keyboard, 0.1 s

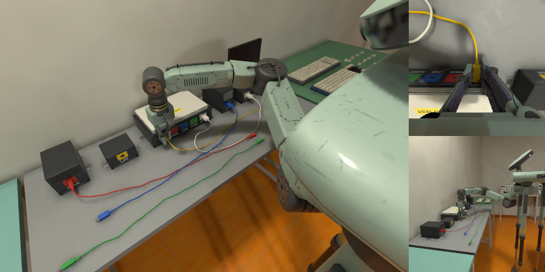R -183 537 596, -5 100 6, -80 0 -60, 15. Base. Camera 591, -4 67 74, 100 6 0

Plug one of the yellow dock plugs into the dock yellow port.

> z10
